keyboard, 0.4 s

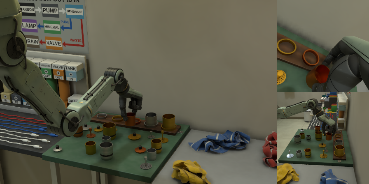R -68 806 1808, -1 100 -1, 60 1 80, 27, tips 20 23 148, 20 87 150, 8 53 76, -13 50 68. Base. Camera 895, -1 36 93, 100 4 0

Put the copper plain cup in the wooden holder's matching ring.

> d12 f5 w65 x15 ring 0 2 -1
